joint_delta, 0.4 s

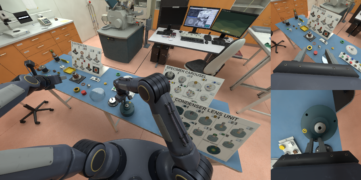R joints -47 67 -11 73 -6 55 -12, 451 150 68, 0 0 -100, -85 53 0, 17. L joints -8 -13 -43 111 -2 15 151, 413 525 331, 77 28 -58, 35 -94 0, 66. Torso joints 568. Base. Camera 48 11 727, 63 7 -77, 11 -99 0

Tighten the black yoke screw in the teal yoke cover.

R567496614494376521096500 B500500500
